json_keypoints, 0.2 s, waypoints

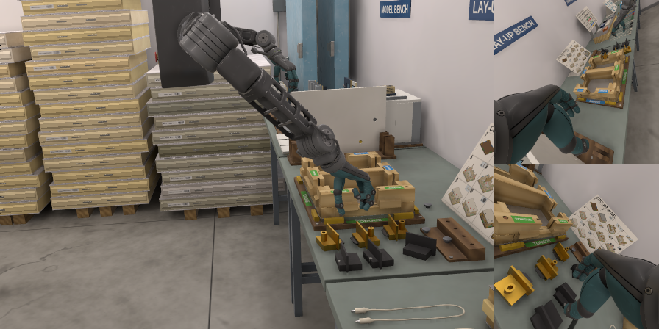R 380 -527 149, 3 -12 -99, 97 26 0, 54, tips 15 12 124, 24 82 125, 6 81 125, -10 40 66. L 412 334 345, 0 0 -100, -64 77 0, 53, tips 15 -13 124, 23 -80 125, 6 -81 126, -10 -40 66. Base. Camera -64 -1671 657, 14 94 -30, 98 -16 -6
{"right": {"points": [375.9, -513.0, 268.3, 343.8, -536.8, 149.2, 415.6, -517.8, 149.2], "thumb": [15.1, 12.2, 124.3], "index": [24.1, 81.6, 125.3], "middle": [5.9, 81.5, 125.0], "ring": [-9.7, 40.1, 66.0]}, "left": {"points": [412.1, 334.2, 464.5, 388.5, 362.2, 344.6, 435.1, 306.2, 344.5], "thumb": [15.0, -12.7, 124.1], "index": [23.3, -80.5, 125.5], "middle": [6.1, -80.6, 125.7], "ring": [-9.9, -40.0, 65.9]}, "base": [0.0, 0.0, 0.000]}

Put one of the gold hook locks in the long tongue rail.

{"right": {"points": [374.1, -502.1, 258.2, 341.4, -526.4, 139.3, 414.0, -509.7, 139.3], "thumb": [15.1, 11.9, 124.3], "index": [24.1, 81.7, 125.3], "middle": [5.9, 81.6, 125.0], "ring": [-9.8, 40.1, 65.4]}, "left": {"points": [412.0, 334.3, 464.5, 388.5, 362.1, 344.6, 434.9, 306.5, 344.5], "thumb": [15.2, -12.3, 124.1], "index": [23.3, -80.3, 125.5], "middle": [6.2, -80.4, 125.7], "ring": [-9.9, -40.0, 66.0]}, "base": [0.1, -0.1, 0.000]}
